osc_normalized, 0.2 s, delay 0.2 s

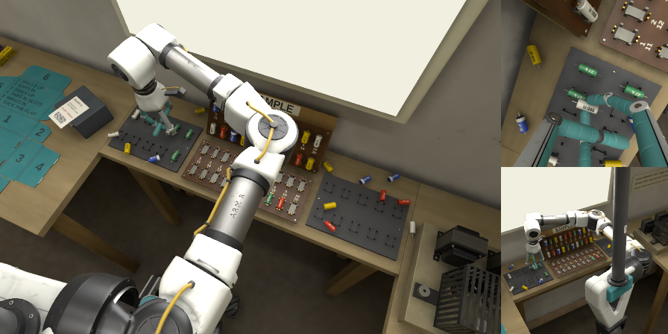R 588 58 46, 10 -2 -99, -95 28 -10, 39, tips 0 53 154, 11 3 201, -10 7 200. Base. Camera 95 -334 873, 45 13 -88, 24 -97 -2

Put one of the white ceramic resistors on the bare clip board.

[-0.063, -0.331, 0.022, -0.005, 0.006, 0.024, 0.73, 0.000, 0.000, 0.000, 0.000, 0.000, 0.000, 0.000, 0.000, 0.000, 0.000, -0.002, 0.000]
